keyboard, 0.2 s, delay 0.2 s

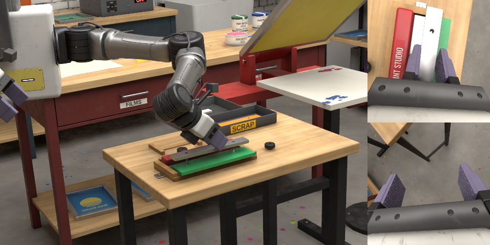R -435 410 1430, 63 77 5, -2 9 -100, 94. L 54 540 1465, 60 72 35, 50 0 -86, 27. Camera 608, -2 32 95, 100 6 0

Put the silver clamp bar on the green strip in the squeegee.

L> f5 x12
